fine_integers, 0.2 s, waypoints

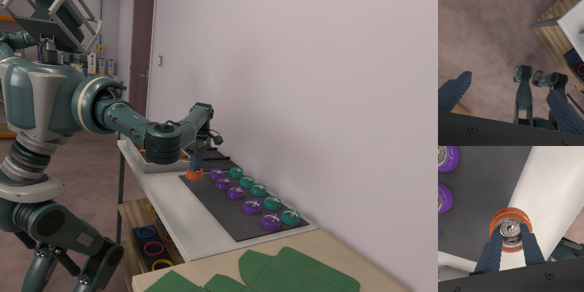R 240 -467 108, -1 -1 -100, -100 -1 1, 27. L 358 302 301, 0 0 -100, 0 -100 0, 110. Base. Camera -597 -900 499, 88 37 -30, 43 -89 15
23995,-46664,10808,22297,-21978,-29,2711,35837,30218,30063,31410,16,-12,11000,0,0,0

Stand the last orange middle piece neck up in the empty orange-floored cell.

26226,-41243,10808,22340,-22019,-73,3338,35846,30185,30063,31404,13,-5,11000,8,12,2
